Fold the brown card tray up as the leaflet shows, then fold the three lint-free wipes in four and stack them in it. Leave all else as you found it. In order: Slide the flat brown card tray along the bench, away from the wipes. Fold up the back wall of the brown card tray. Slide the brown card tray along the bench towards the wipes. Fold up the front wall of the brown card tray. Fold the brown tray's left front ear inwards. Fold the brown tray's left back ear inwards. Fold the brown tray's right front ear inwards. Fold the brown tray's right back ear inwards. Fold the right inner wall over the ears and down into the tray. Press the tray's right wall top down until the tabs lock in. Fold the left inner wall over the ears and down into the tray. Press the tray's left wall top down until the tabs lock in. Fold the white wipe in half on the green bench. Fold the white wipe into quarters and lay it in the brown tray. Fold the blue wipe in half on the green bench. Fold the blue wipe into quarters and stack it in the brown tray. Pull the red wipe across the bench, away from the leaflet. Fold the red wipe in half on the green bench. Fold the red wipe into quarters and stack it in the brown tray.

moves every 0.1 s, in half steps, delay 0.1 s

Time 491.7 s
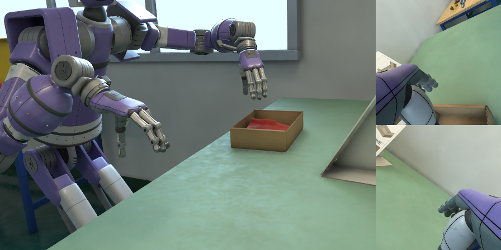C516 R467566450523596486582474449096t515488623i521604625m504606626r487607622e376569479 L541565561502600492486509599096t515512623i521394624m504394625r487394621e510530657

L465502455492468498500
L465500455493468496500
L463500454493466496500
L463500454493466496500e517528453
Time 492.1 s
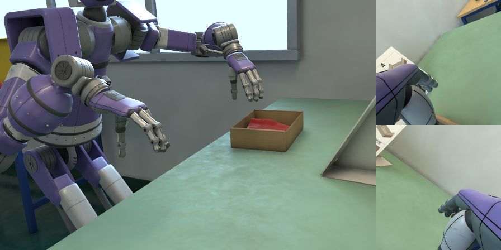C516 R467566450522596486582474449096t515488623i521604625m504606626r487607622e376569479 L534566552507599488464514592096t515512623i521394624m504394625r487394621e512533654

L465500455495466496500
L467500455493466496500
L465500455493466496500
L465500455493468496500
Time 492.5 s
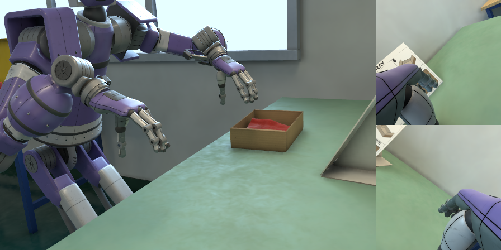C516 R467566450522596486582474449096t515488623i521604625m504606626r487607622e376569479 L526566542513598486443519580096t515512623i521394624m504394625r487394621e515540642

L467500455495470496500
L470500460495472496500
L476500468497476497500
L481500478497482497500
